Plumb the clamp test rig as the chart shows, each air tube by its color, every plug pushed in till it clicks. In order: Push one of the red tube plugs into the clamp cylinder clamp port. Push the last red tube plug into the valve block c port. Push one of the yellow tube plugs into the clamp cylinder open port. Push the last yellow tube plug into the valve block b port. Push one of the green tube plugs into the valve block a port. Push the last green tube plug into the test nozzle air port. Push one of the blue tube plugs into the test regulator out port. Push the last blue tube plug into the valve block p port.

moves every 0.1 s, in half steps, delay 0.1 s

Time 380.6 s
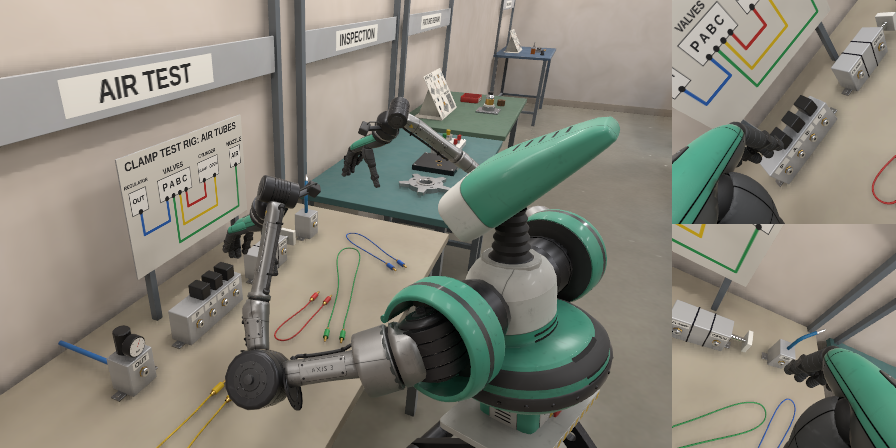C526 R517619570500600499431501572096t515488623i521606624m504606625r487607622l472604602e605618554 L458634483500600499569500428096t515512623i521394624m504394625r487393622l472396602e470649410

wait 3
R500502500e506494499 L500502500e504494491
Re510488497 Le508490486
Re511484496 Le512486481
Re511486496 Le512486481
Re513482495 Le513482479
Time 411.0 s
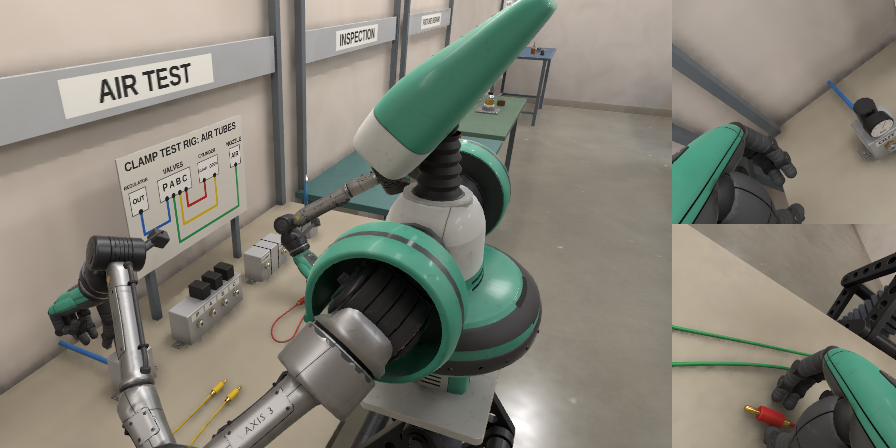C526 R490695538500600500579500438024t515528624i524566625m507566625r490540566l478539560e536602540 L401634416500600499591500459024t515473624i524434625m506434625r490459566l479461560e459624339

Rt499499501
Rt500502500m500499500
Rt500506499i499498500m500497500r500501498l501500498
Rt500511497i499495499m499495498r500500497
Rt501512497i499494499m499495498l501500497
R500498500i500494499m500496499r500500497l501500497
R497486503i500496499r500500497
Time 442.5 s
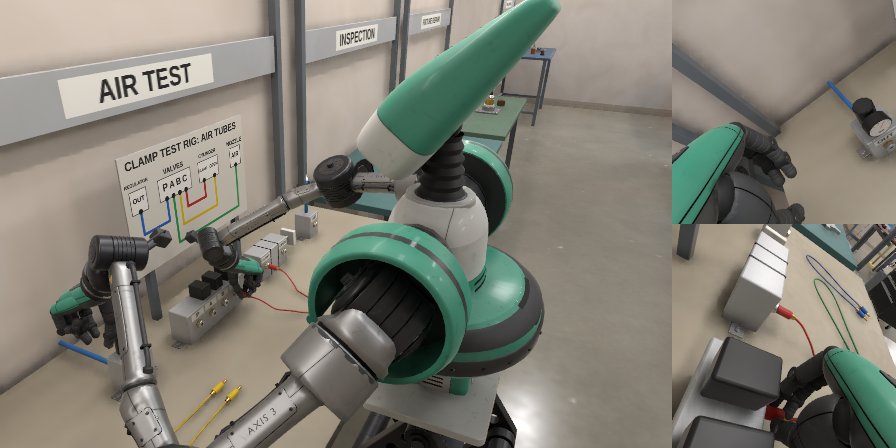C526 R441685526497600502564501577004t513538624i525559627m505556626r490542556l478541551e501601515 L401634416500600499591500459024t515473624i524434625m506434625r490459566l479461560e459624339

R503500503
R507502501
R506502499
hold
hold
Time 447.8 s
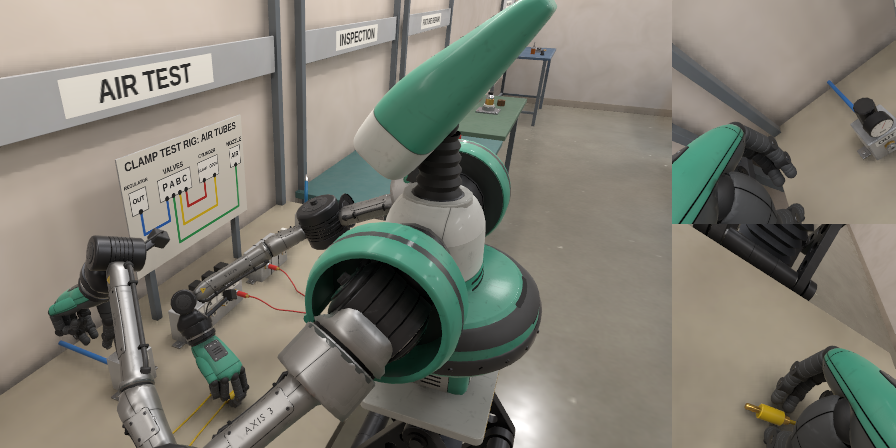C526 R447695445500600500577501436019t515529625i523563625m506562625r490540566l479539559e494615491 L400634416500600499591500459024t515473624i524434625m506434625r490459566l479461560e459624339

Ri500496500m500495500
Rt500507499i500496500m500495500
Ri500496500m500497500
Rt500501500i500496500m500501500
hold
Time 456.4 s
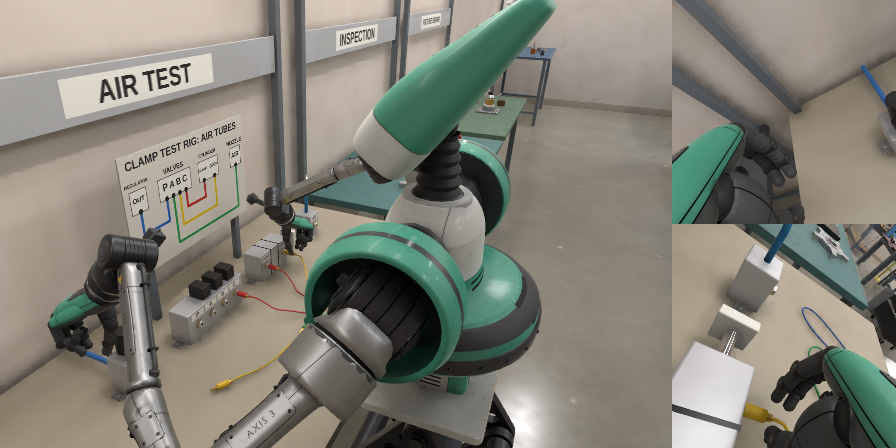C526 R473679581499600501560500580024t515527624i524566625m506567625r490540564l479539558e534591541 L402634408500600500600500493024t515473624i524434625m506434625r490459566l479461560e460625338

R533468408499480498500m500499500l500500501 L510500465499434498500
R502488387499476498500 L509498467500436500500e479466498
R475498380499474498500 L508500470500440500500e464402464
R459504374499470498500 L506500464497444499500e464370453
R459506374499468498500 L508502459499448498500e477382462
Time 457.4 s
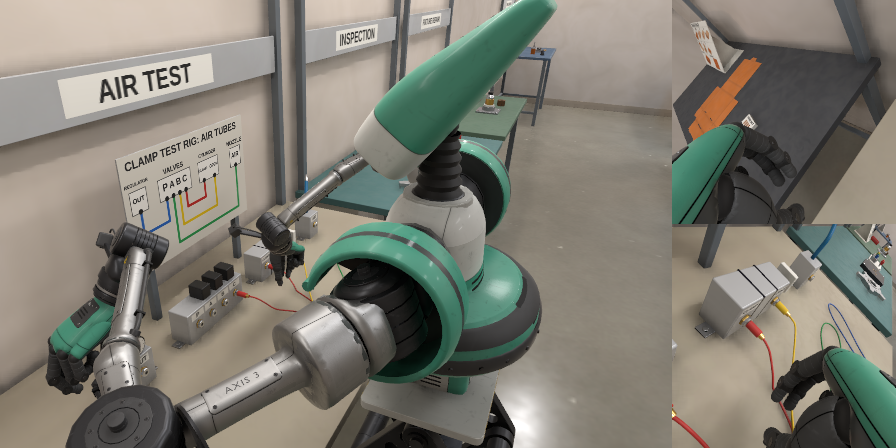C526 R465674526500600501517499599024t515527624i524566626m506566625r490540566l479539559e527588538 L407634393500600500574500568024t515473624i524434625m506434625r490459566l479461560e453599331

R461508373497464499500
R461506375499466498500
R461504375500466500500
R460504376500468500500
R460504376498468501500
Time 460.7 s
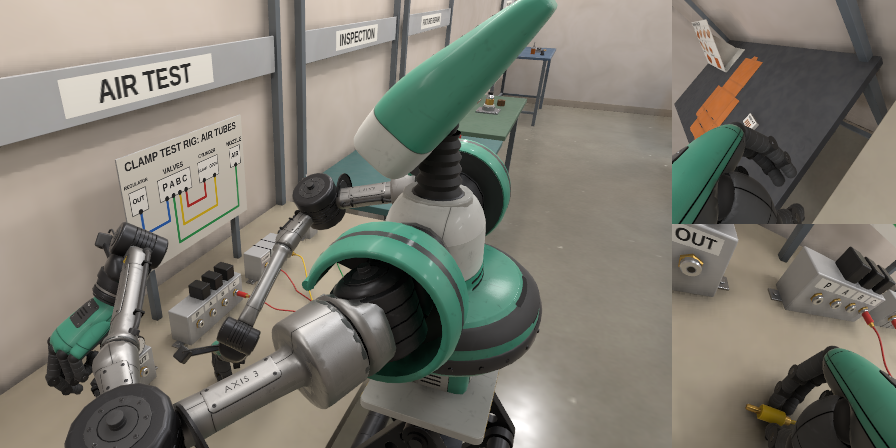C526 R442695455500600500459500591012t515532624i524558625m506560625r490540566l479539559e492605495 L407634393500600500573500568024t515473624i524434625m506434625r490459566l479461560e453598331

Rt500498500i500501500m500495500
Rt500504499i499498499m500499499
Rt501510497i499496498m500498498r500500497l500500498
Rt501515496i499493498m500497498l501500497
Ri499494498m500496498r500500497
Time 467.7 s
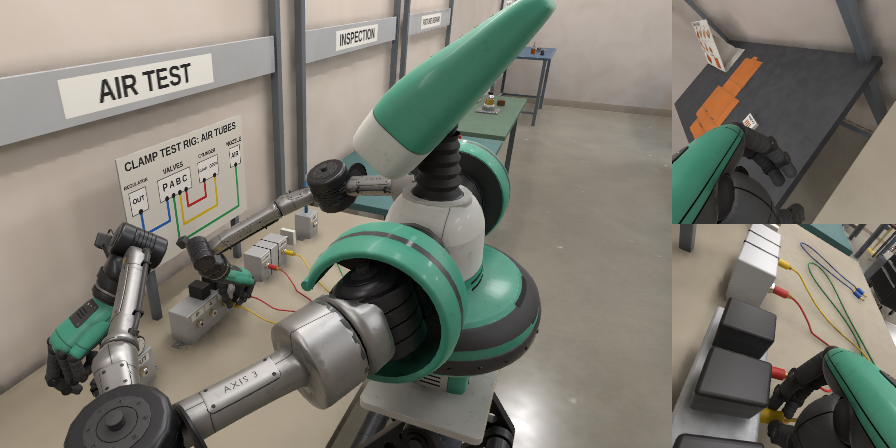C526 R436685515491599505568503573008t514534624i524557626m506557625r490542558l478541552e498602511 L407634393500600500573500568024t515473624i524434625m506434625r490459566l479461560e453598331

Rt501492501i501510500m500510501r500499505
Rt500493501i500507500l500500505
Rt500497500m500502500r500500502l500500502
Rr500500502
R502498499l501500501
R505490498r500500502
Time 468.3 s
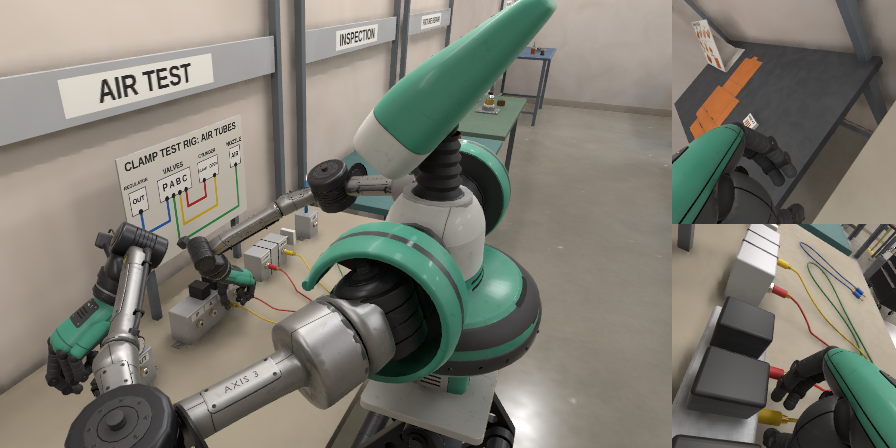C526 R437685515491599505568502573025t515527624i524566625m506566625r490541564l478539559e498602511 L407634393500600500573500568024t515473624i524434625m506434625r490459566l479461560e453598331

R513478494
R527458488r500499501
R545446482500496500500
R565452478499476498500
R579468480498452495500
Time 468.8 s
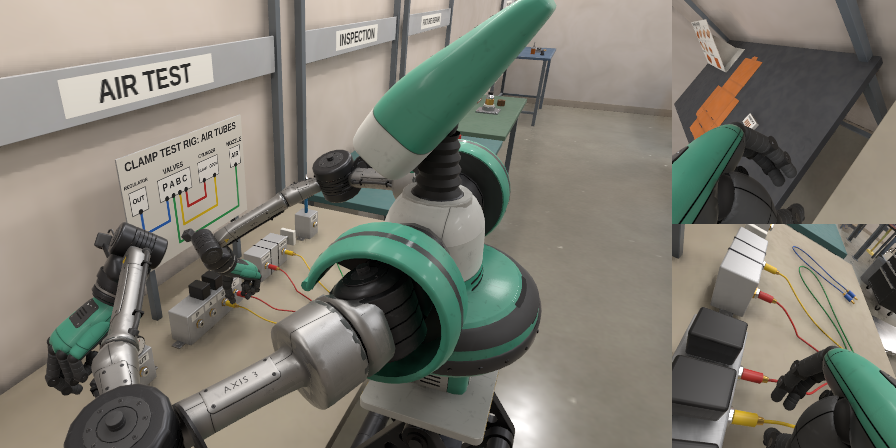C526 R444676512491599505566503575025t515527624i524566625m506566625r490540566l479539560e505595521 L407634393500600500573500568024t515473624i524434625m506434625r490459566l479461560e453598331

R581488490499440492500
R576504499499436492500
R570512506500434491500
R568516511500434491500
R568522511501436493500
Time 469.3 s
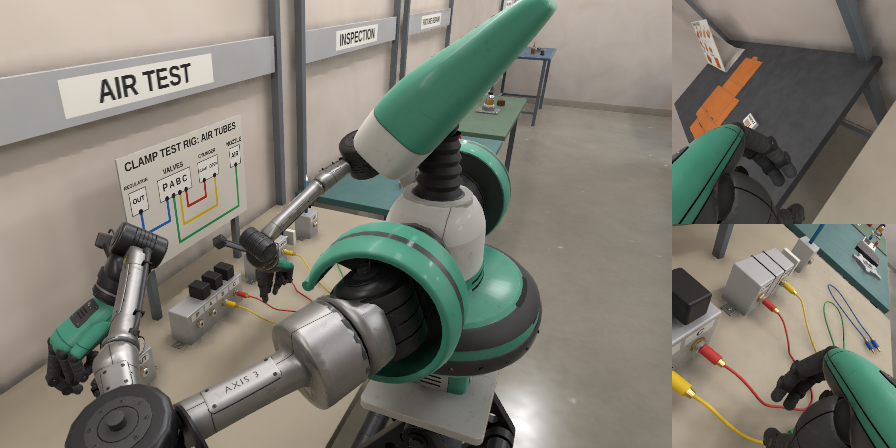C526 R463675511495600500516501599025t515527624i524566625m506566625r490540566l479539560e521588535 L407634393500600500573500568024t515473624i524434625m506434625r490459566l479461560e453598331

R570528510501438493500
R564542506502450495500
R553554507501466497500
R537548505501482497500e529526511
R521532504e520528506
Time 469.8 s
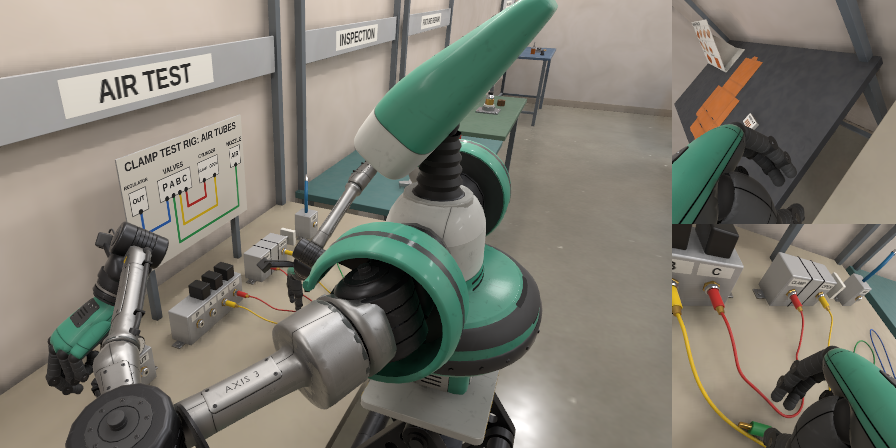C526 R478684513500600500474500597025t515527624i524566625m506566625r490540566l479539560e533589540 L407634393500600500573500568024t515473624i524434625m506434625r490459566l479461560e453598331

R509516500500500500500e510518502
Re503504501
L500500500
hold
R500500500
R498508501500502500500
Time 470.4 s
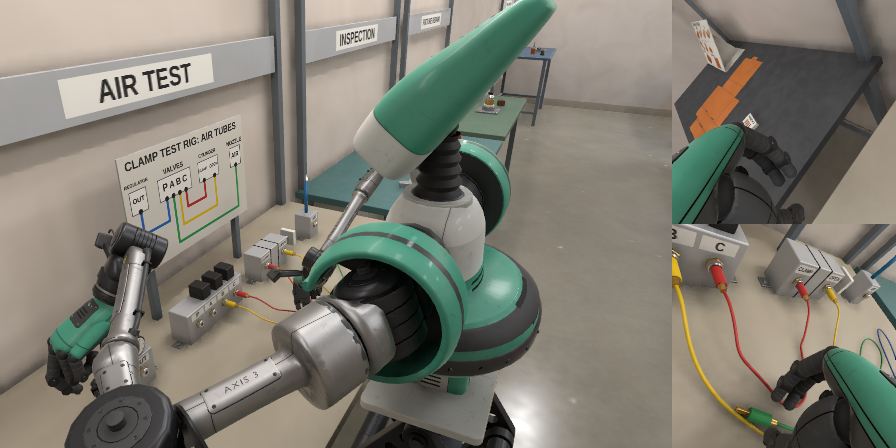C526 R481688513500600500472500596025t515527624i524566625m506566625r490540566l479539560e535592541 L407634393500600500573500568024t515473624i524434625m506434625r490459566l479461560e453598331

R499518503
R499526503500502500500
R498528501
R500522500
R500514500
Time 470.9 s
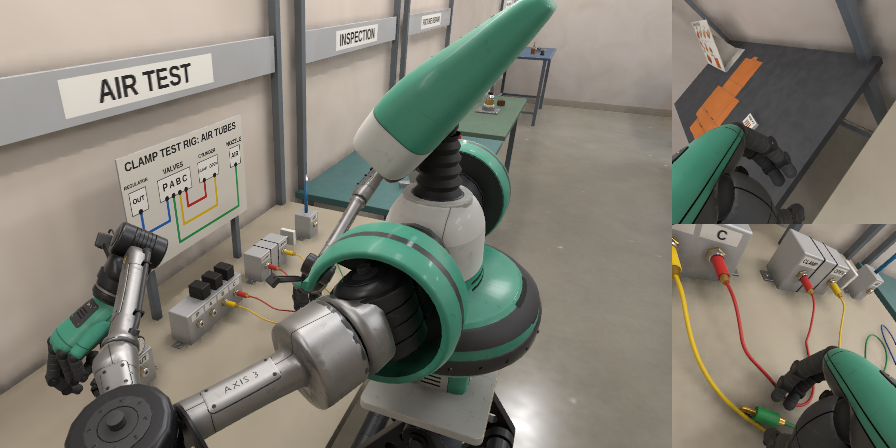C526 R481694513500600500473500596025t515527624i524566625m506566625r490540566l479539560e533595540 L407634393500600500573500568024t515473624i524434625m506434625r490459566l479461560e453598331

R500506500
hold
Rt501501500
hold
Rt501502500i500497500m500498500
Rt500504500i500495500m500495500
hold
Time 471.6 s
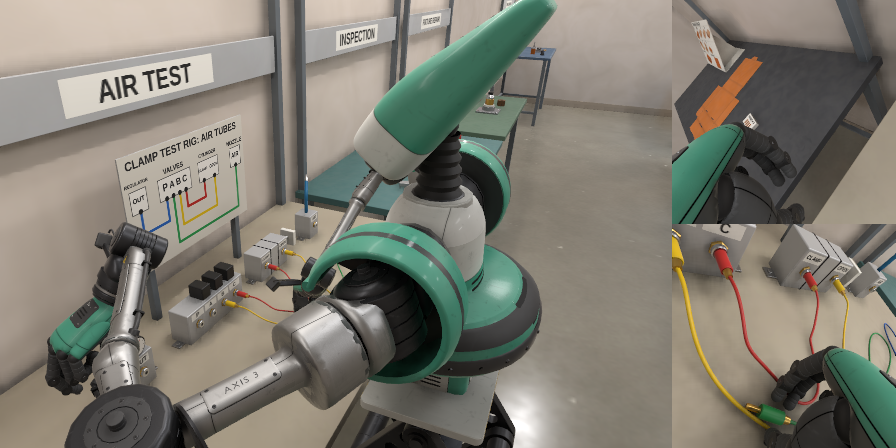C526 R481695514500600500473500596023t515528624i524566626m506566625r490540566l479539560e533596540 L407634393500600500573500568024t515473624i524434625m506434625r490459566l479461560e453598331

Rt500504500i500494500m500495500
Rt500504500i500494500m500495500
Ri500494500m500495500
Rt500504500i500494499m500495500
Rt500504500i499493499m500495500
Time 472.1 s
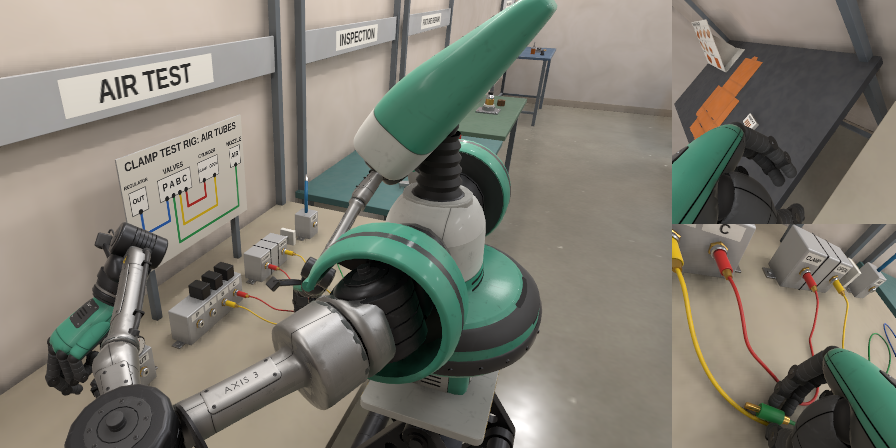C526 R481695514500600500473500596011t515532624i524558626m506558625r490540566l479539560e533596540 L407634393500600500573500568024t515473624i524434625m506434625r490459566l479461560e453598331

Rt500501500i499497500m500499500
Rt501507498i499495498m500497498r500500499l500500499
Rt501513496i498492497m500494497r500500497l500500497
Rt501515496i498491497m499492497
R502502499r500500497
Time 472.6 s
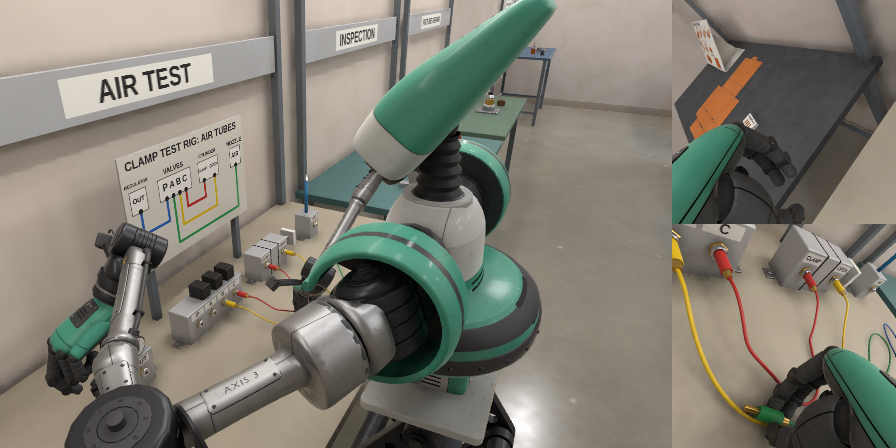C526 R481695514500600500473500596008t515533624i524556626m507556625r490540565l479539559e533596540 L407634393500600500573500568024t515473624i524434625m506434625r490459566l479461560e453598331

R499492498r500500497l501501497
R498476496500502500500t501515495i498491497
R492448493500510500500m500494497r500500497
R485428487500522500500r500501497l500500498
R469434474500542500500
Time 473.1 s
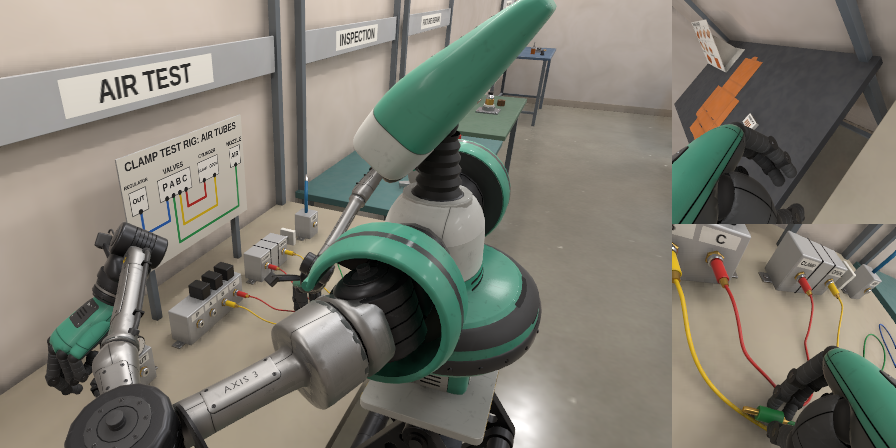C526 R480687512500600500478500598006t514534624i524556626m506554625r490540560l479540554e533592540 L407634393500600500573500568024t515473624i524434625m506434625r490459566l479461560e453598331

R452456460500560500500t502514496r500501497l500500498
R437480447499568498500
R428496442499570498500
R425504439500570500500r500501499l500501499e406530422
R422508443500566500500e411516413
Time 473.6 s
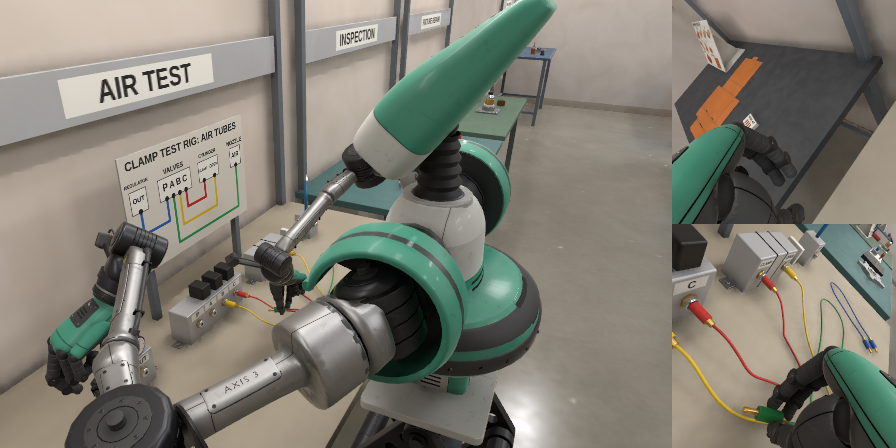C526 R465680501500600500532500595006t514534624i524556626m506554625r490541557l479540552e511598526 L407634393500600500573500568024t515473624i524434625m506434625r490459566l479461560e453598331

R418516464498548501500e429514420
R422524491498528501500r499501499l500501499e451518434
R443524510500512500500
R465516516
R485506511
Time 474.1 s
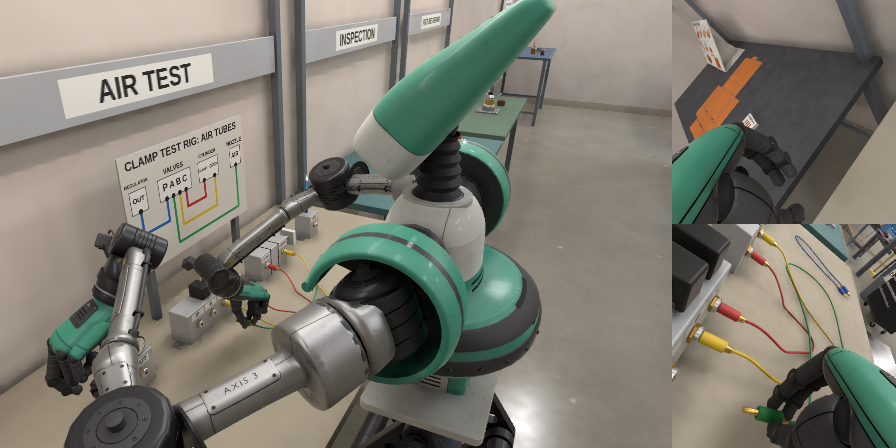C526 R447685496501600500560499580006t514534624i524556626m506554625r490542556l478542551e498602511 L407634393500600500573500568024t515473624i524434625m506434625r490459566l479461560e453599331

hold
R501500502
hold
hold
hold
hold
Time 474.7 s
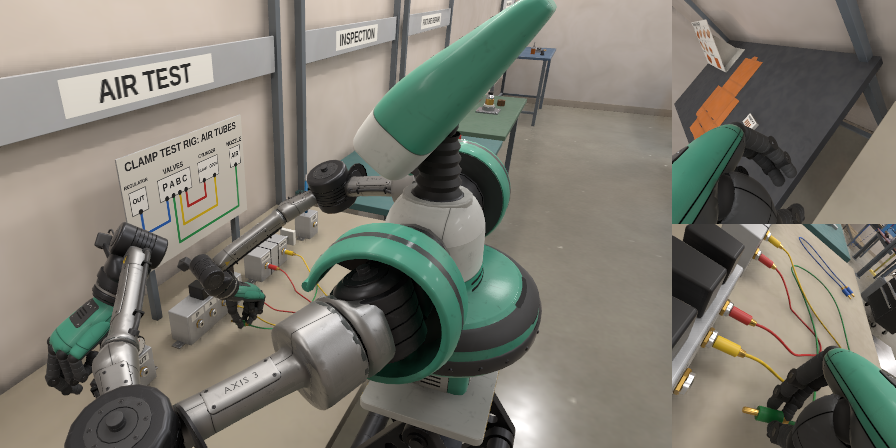C526 R446686497501600500559500580006t514534624i524556626m506554625r489542556l478542551e498602511 L407634393500600500573500568024t515473624i524434625m506434625r490459566l479461560e453599331

hold
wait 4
R489498505502504504500
R479498512503508507500
R470498516503508507500
R466498517503506507500
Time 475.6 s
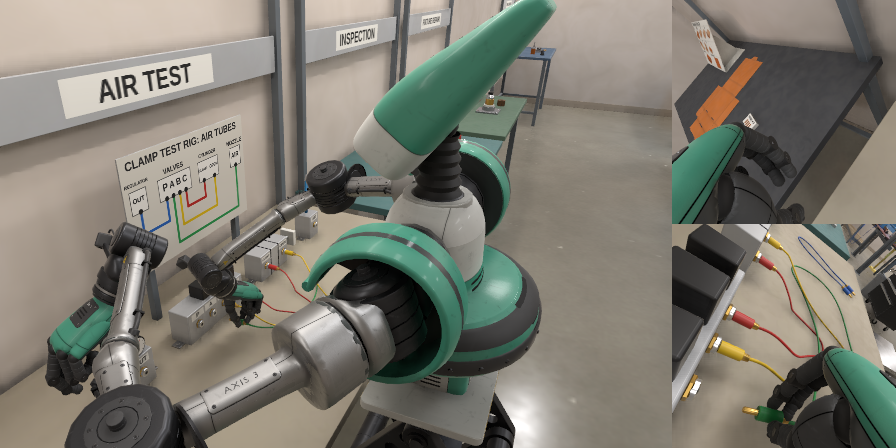C526 R443685499497600502562500578006t514534624i524556626m506554625r489542556l478542551e497602509 L407634393500600500573500568024t515473624i524434625m506434625r490459566l479461560e453599331

R465498516502504505500
R469498514
R476498511
R482498508
R487500506
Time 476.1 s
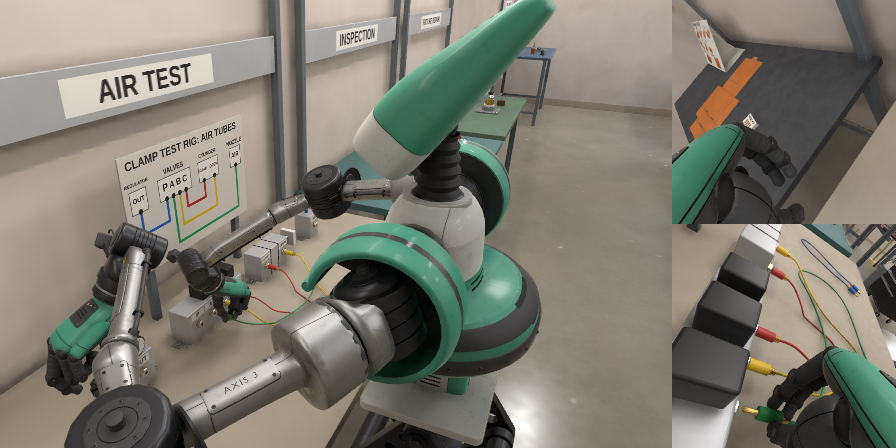C526 R436685502495600503564501577006t514534624i524556626m506554625r489542556l478542551e495603505 L407634393500600500573500568024t515473624i524434625m506434625r490459566l479461560e453599331

R493500503
hold
hold
hold
hold
R495500502
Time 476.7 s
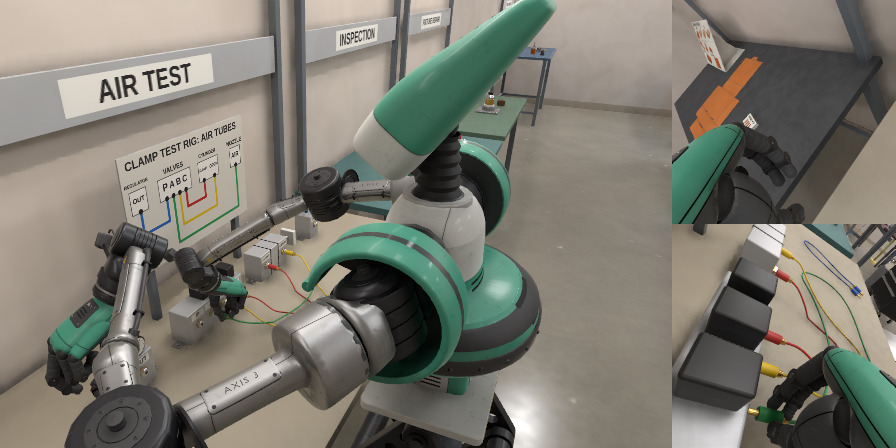C526 R434685503495600503564501577006t514534625i524556626m506554625r489542556l478542551e494604503 L407634393500600500573500568024t515473624i524434625m506434625r490459566l479461560e453599331

R489500505t502511497i498492497m500496498r500501500
R485498505m500495498
R483498506t503512496i498491497
R482498504t503514496m500494497
R478498505i498490497m500493497
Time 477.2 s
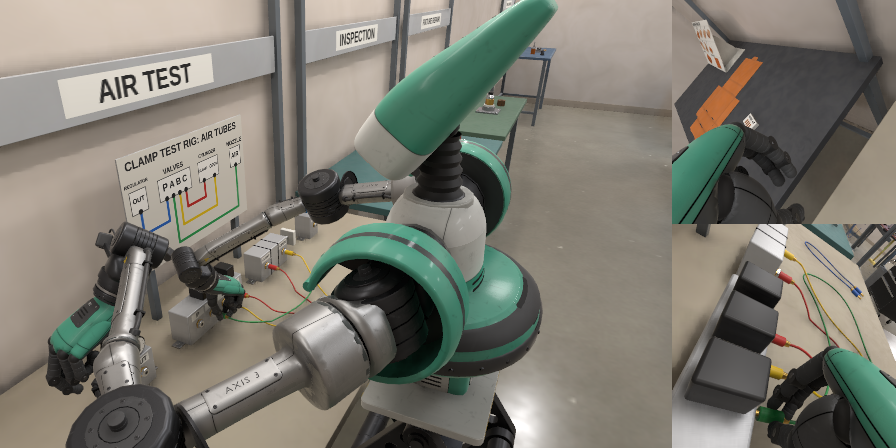C526 R432685504495600503564501577006t513535624i524556626m506554626r490543556l478542551e493604500 L407634393500600500573500568024t515473624i524434625m506434625r490459566l479461560e453599331

R476498506t503514496
R476498506
R480498505i497488496
hold
R489500505
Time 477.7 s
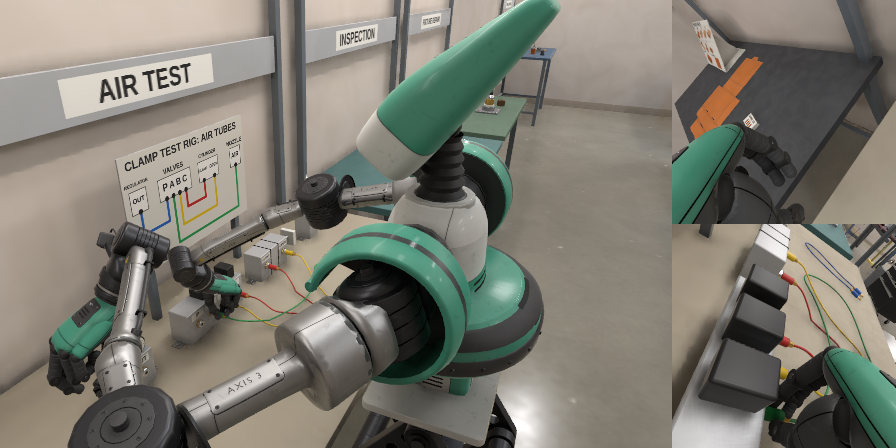C526 R430685504496600503565501576005t513537624i525558627m506556626r490543556l478542551e492605496 L408634393500600500574500568024t515473624i524434625m506434625r490459566l479461560e453599331

R495500504
R502500504
R507502501
hold
R504500500
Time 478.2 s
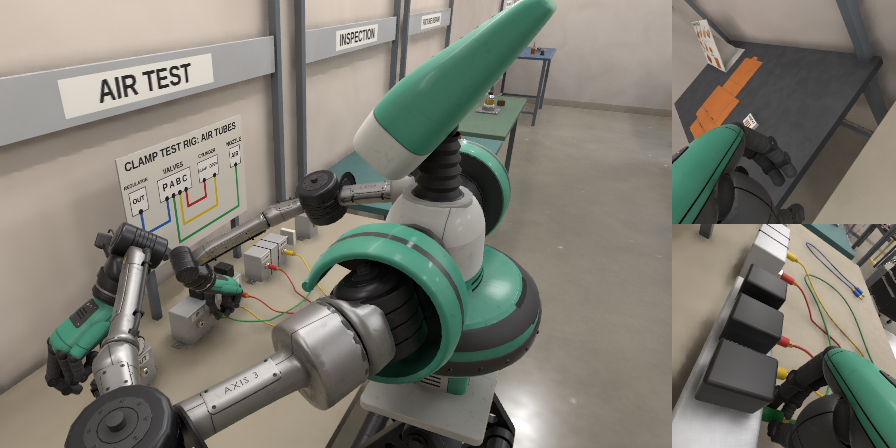C526 R431685504495600503564501577005t514535625i525556627m507554626r490543556l478542551e493604500 L407634393500600500573500568024t515473624i524434625m506434625r490459566l479461560e453599331

R503500501
Rt502515495m499492496
Rm499493496
Rt501510497i498494498m499498498r500499502l500499501
Rt501500499i500504499m500506499r500499504l501498505
Rt501494500i500510500m500512500r501496507l501498507
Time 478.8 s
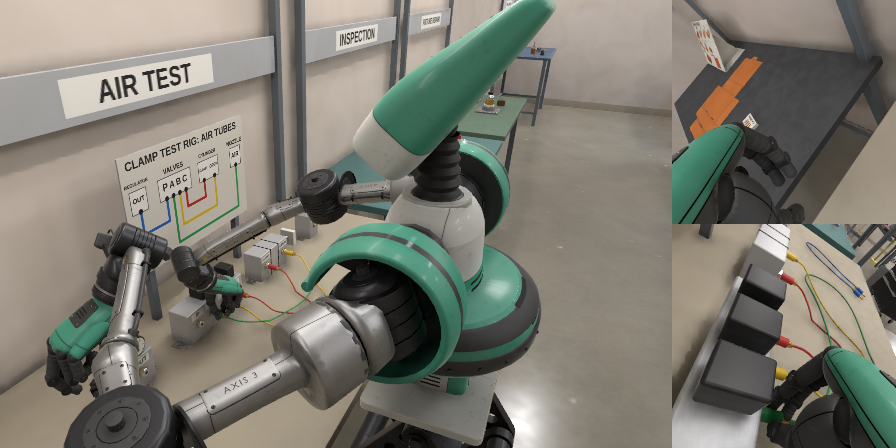C526 R431685504494600503564501577006t514534625i525556627m506554625r490543557l478541551e493604501 L407634393500600500573500568024t515473624i524434625m506434625r490459566l479461560e453599331

Rt501493500i500508499m500513500r500498508l501498506
Rt501493500i499509499m500510500
Rt500496500i499504499m500503500l500500502
Rt500499500i499502500l500500502
R500498500r500500501
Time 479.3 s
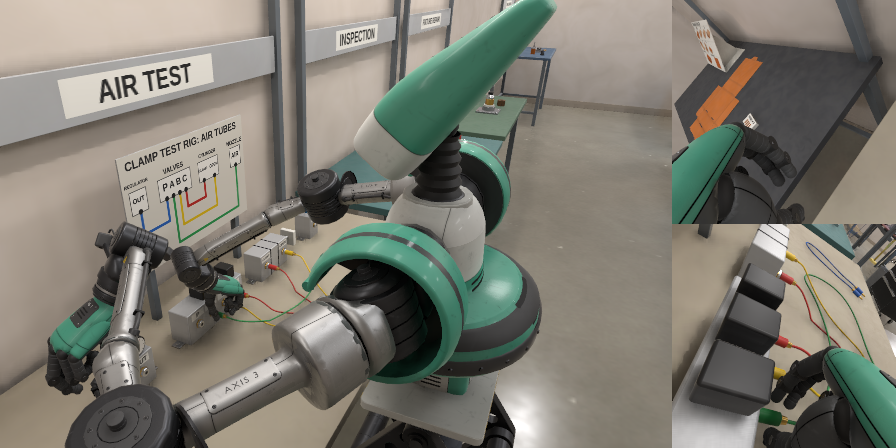C526 R432685504495600503564501577026t515526624i524567625m506567625r490540565l478539559e493604501 L407634393500600500573500568024t515473624i524434625m506434625r490459566l479461560e453599331

R505490498
R511480495
R520464491
R533450485
R552448474499500498500
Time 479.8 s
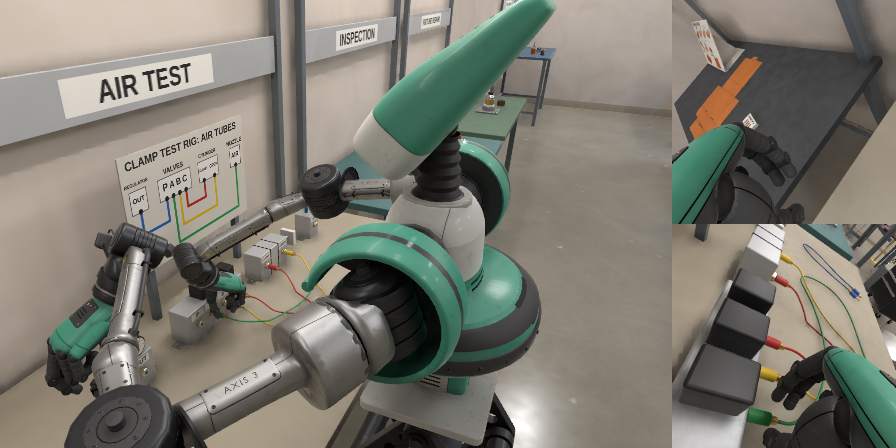C526 R435680503494600503564501577025t515527625i523566626m506567625r490540566l478539560e496599507 L407634393500600500573500568024t515473624i524434625m506434625r490459566l479461560e453599331

R565452469498500495500e523462547
R568462470496500491500e517452534
R561468475496502491500e513452525
R546480481497502493500e509466516
R530488489
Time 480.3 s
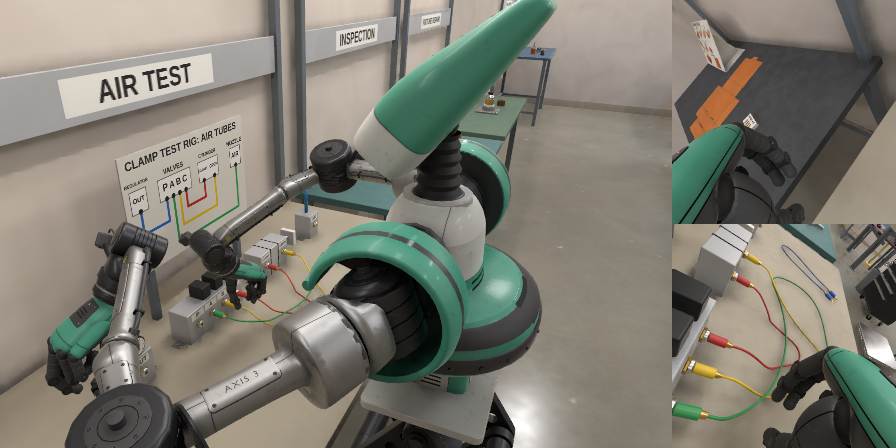C526 R449670496498600501564500577025t515527625i523566626m506567625r490540566l478539560e500590515 L407634393500600500573500568024t515473624i524434625m506434625r490459566l479461560e453598331

R513494494498500496500
R504498498
hold
hold
B500498500
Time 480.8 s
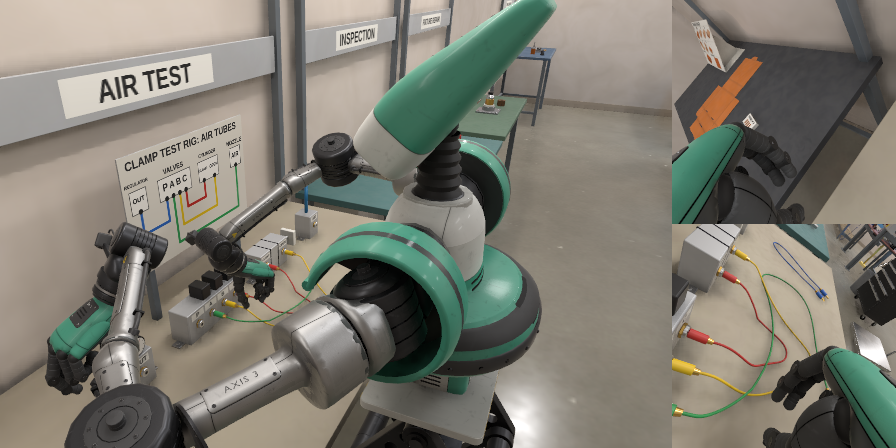C526 R453668495500600500564500577025t515527625i523566626m506567625r490540566l478539560e500588516 L407634393500600500573500568024t515473624i524434625m506434625r490459566l479461560e453598331

B499492500
B499484500
B498475499
B498466499
B497458499
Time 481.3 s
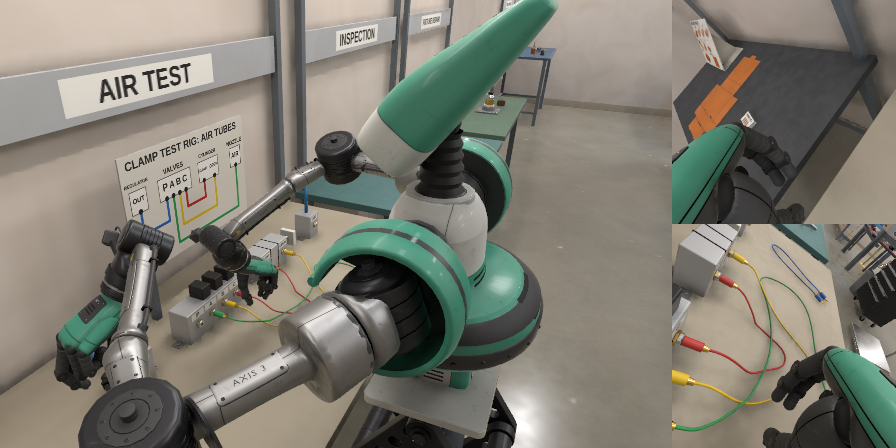C526 R456668501501600501565499576025t515527625i523566626m506567625r490540566l478539560e505588525 L410635399501600500574499568024t515473624i524434625m506434625r490459566l479461560e458598340

B497453499
B496448499
B496444499
B496441499
B496439498
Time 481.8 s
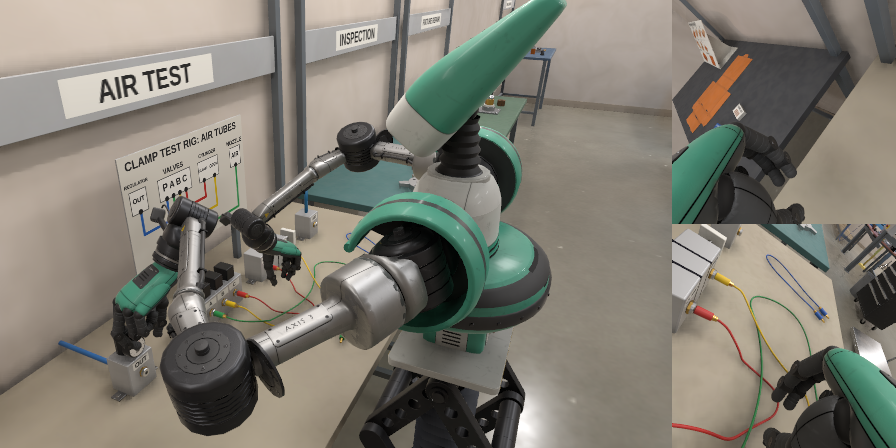C526 R469668525500600500565500576025t515527625i523566626m506567625r490540566l478539560e519588549 L423634423500600500574500567024t515473624i524434625m506434625r490459566l479461560e470598364

B496439498
B496441499
B496445499
B496449499
B497455499
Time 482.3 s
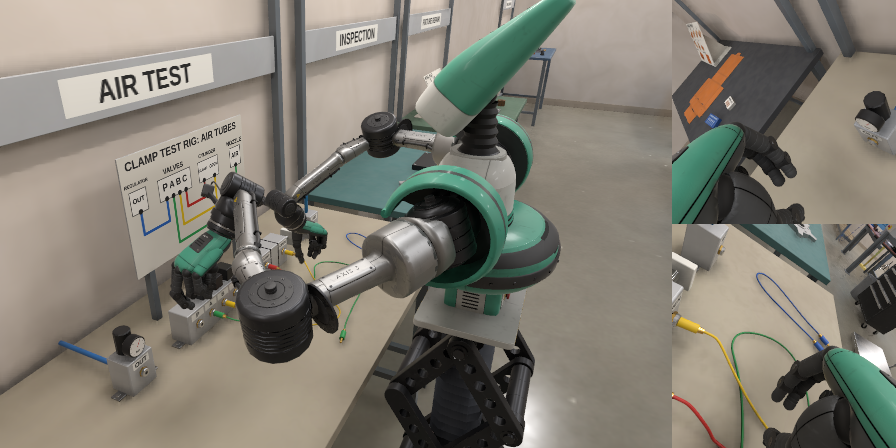C526 R483668550500600500565500576025t515527625i523566626m506567625r490540566l478539560e531588571 L436634449500600500574500567024t515473624i524434625m506434625r490459566l479461560e482598386

B498461499
B498469499
B498477499
B499486500
hold
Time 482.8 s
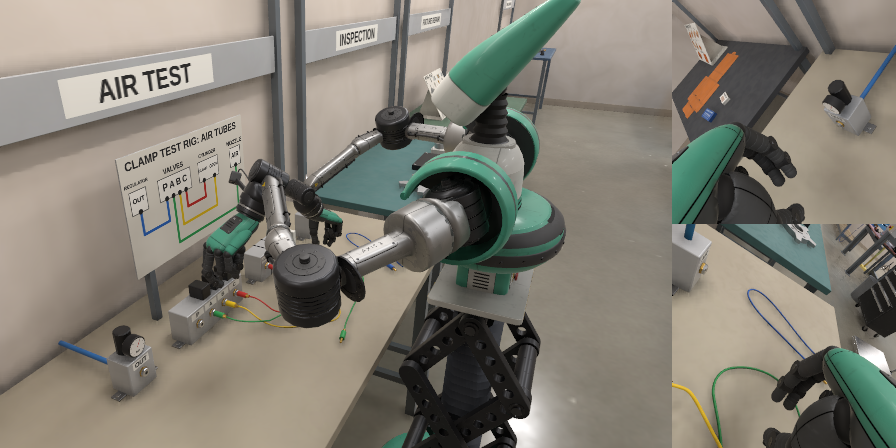C526 R493668568500600500565500576025t515527625i523566626m506567625r490540566l478539560e541588589 L446634467500600499574500567024t515473624i524434625m506434625r490459566l479461560e491598404

hold
hold
hold
hold
R505502491500494500500
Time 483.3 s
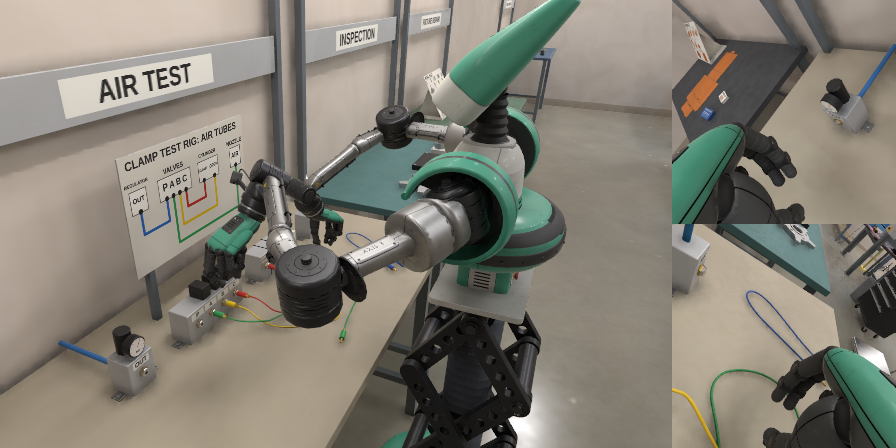C526 R493668567500600500565500576025t515527625i523566626m506567625r490540566l478539560e541588589 L445634466500600500574500567024t515473624i524434625m506434625r490459566l479461560e491598404

R507504472500486500500
R512506446500470500500
R516510429500454500500
R519512418500440500500
R520512416500434500500
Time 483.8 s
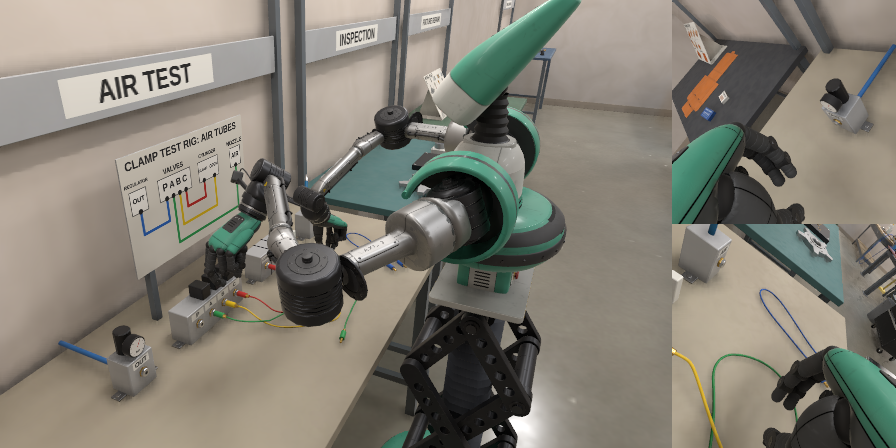C526 R495670558500600500549500587025t515527625i523566626m506567625r490540566l478539560e539588586 L446634466500600500574500567024t515473624i524434625m506434625r490459566l479461560e491598404

R520510420500430500500
R518510425500428500500
R517510428500428500500
R517510428500428500500
R516510429500428500500
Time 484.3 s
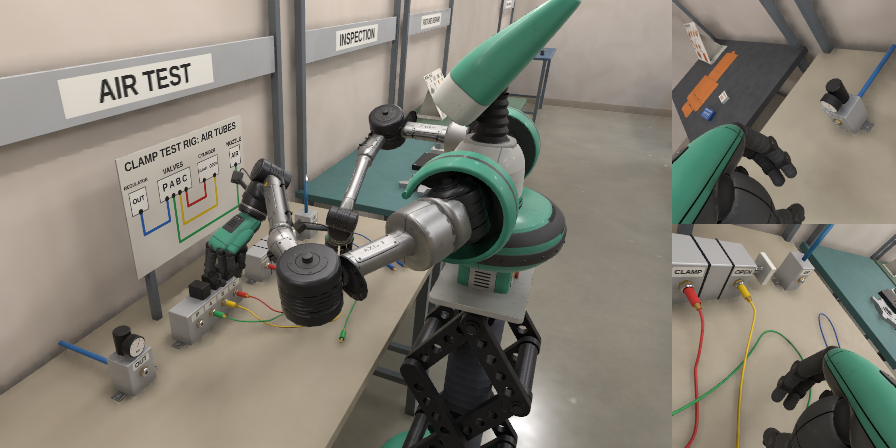C526 R500673536500600501481499598025t515527625i523566626m506567625r490540566l478539560e534585577 L446634466500600500574500567024t515473624i524434625m506434625r490459566l479461560e491598404

R518510430499428498500e491502480
R517510428497430499500e494514487
R520512425498430501500e495524489
R520516420498428501500e494528483
R519524416500430500500e489520472
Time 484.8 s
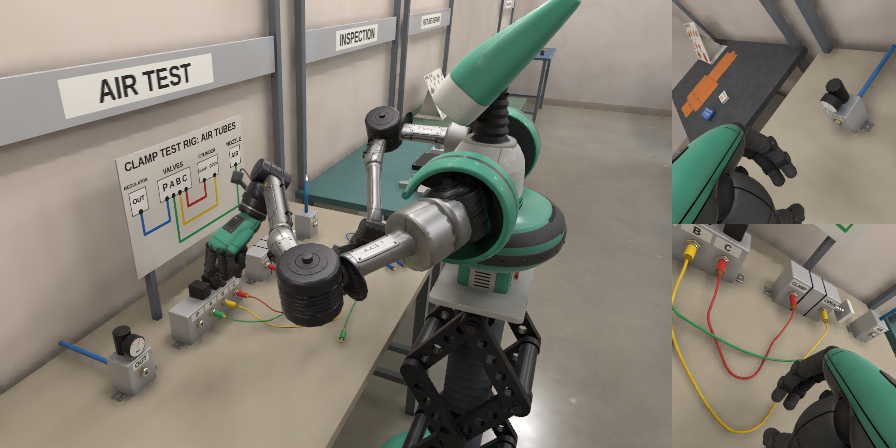C526 R505676517501600501426500567025t515527625i523566626m506567625r490540566l478539560e531588573 L446634466500600500574500567024t515473624i524434625m506434625r490459566l479461560e491598404

R518542424500444500500e486522465
R515556438498460501500e490542465
R510548460498478501500e500554487
R505534478e508558498
R501518493
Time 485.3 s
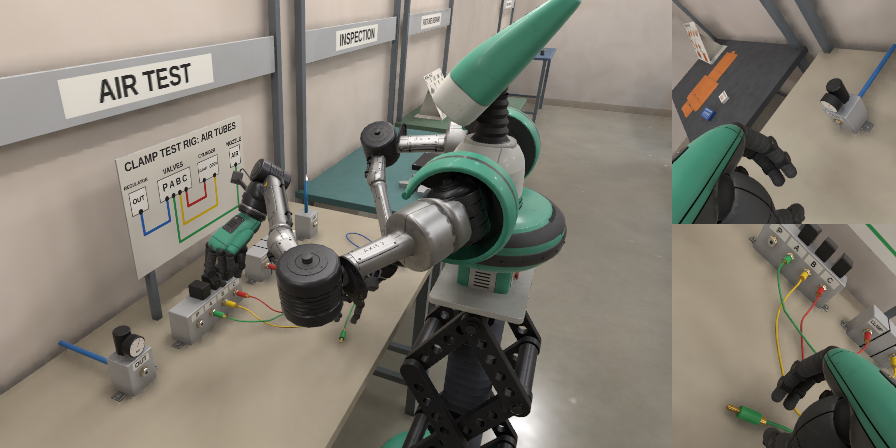C526 R508687501501600501406500534025t515527625i523566626m506567625r490540566l478539560e530599567 L446634466500600500574500567024t515473624i524434625m506434625r490459566l479461560e491598404

hold
hold
hold
R497504499500504500500e503512501
R494508501500508500500e505524502
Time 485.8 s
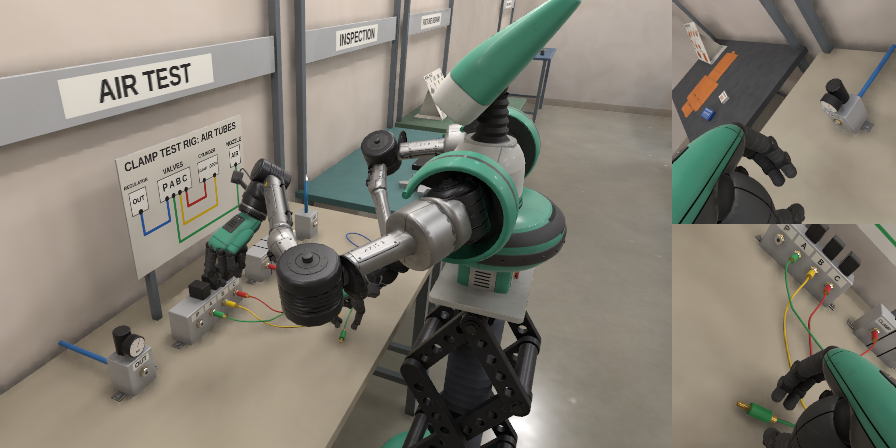C526 R508688500500600500406500534025t515527625i523566626m506567625r490540566l478539560e530601567 L446634466500600500574500567024t515473624i524434625m506434625r490459566l479461560e491598404

R494516501500510500500e507532501
R494522501500508500500e508534498
R497524499
R500522500
R500516500
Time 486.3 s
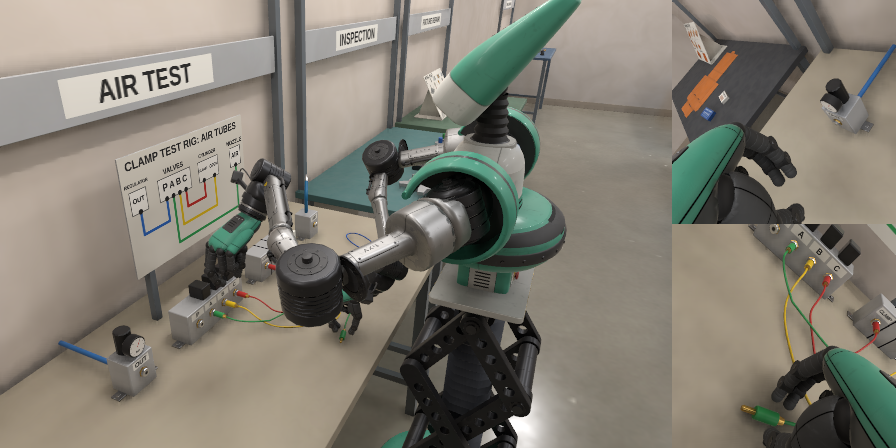C526 R507693500501600500408500540025t515527625i523566626m506567625r490540566l478539560e532608566 L446634466500600500574500567024t515473624i524434625m506434625r490459566l479461560e491598404

R500510500
R500504500
hold
hold
Rt500506500i500494500m500495500
hold
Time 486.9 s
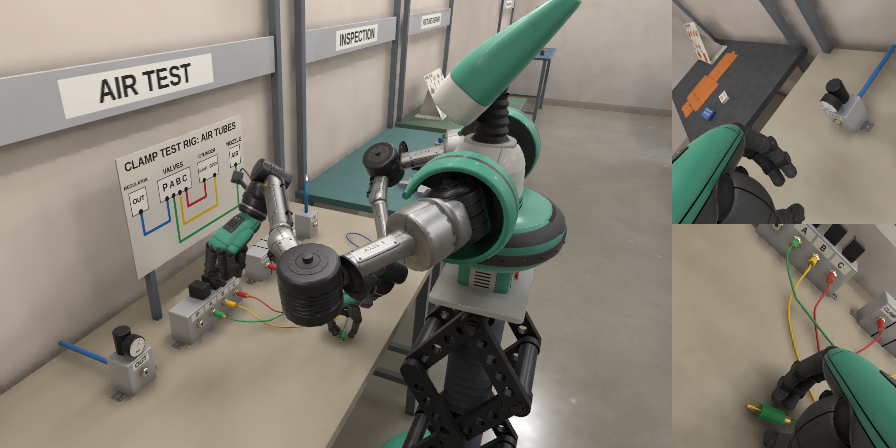C526 R507695500500600500408500540025t515527625i523566626m506566625r490540566l478539560e532608566 L446634466500600500574500567024t515473624i524434625m506434625r490459566l479461560e491598404

Ri500494500
Rt501507499i500494499m500495500
Rt501507499i500494499m500495500
Ri500494500m500495500
Rt500501500i500499500m500495500
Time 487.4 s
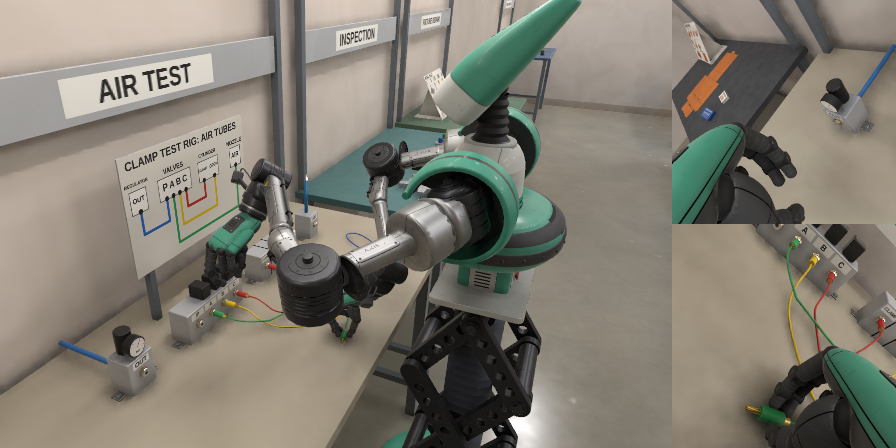C526 R507695500501600500408501540011t515532625i524557626m506558625r490540566l478539560e532608566 L446634466500600500574500567024t515473624i524434625m506434625r490459566l479461560e491598404

Rt501504498m500499499
Rt501510497i499498498m500497498r500500498l501500498
Rt501515495i499495498m499496497r500500497
R501496502t501514496i499494498l501500497
R500484504m499495498r500500497l501500497
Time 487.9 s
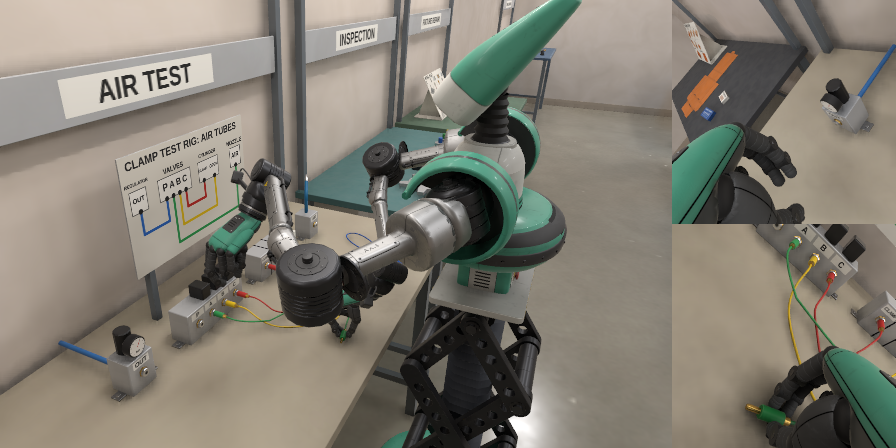C526 R507695500501600500408500540008t515535624i524557625m506557625r490540564l479539558e532608566 L446634466500600500574500567024t515473624i524434625m506434625r490459566l479461560e491598404

R500460509500504500500t501509497i499495498m500496498r500500497
R503432516500508500500t501507498m500497499l501500498
R505424540500518500500r500500497l500500498
R507438576500532500500t501509498m500496499l500500498
R508460607500542500500t501510497i499494498m500495498r500501497l500500498e535482576
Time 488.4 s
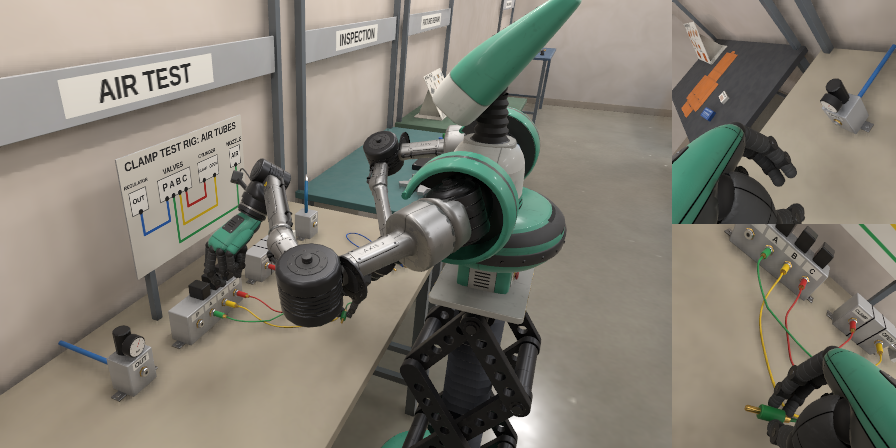C526 R507681506500600500412500548008t515535624i524558625m506557625r490540560l479539554e532602571 L446634466500600500574500567024t515473624i524434625m506434625r490459566l479461560e491598404

R511478623500548500500t501512497i499493498r500501497l500501498
R510488627500552500500
R510490627502554499500i498493498r500501498
R510490626502556499500m500494497r500501499l500501499
R511490625502560499500
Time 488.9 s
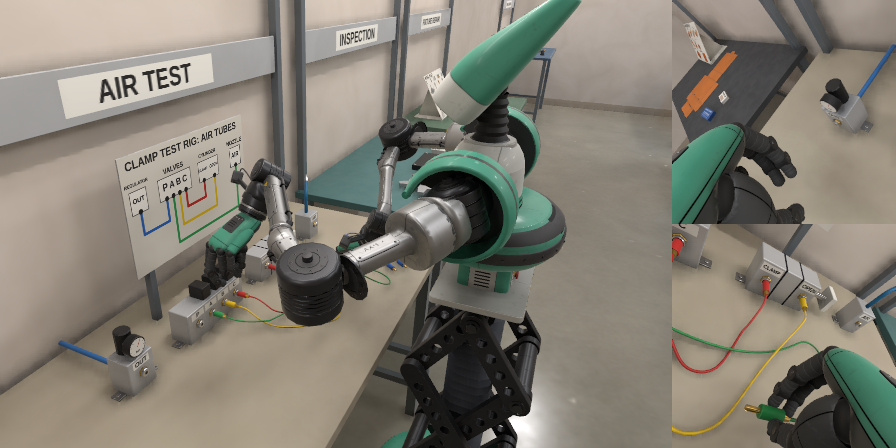C526 R510676541500600500446500584007t515536624i524558626m506557625r490541557l478540552e547597595 L446634466500600500574500567024t515473624i524434625m506434625r490459566l479461560e491598404

R512490627502562499500
R510490627500562500500t501512496i498492497r499501499l500501499
R510490627500562500500t501510497i499493498m500495498
R510490627502560499500t501508498m500496499r500501499
R511492625502558499500r500501500
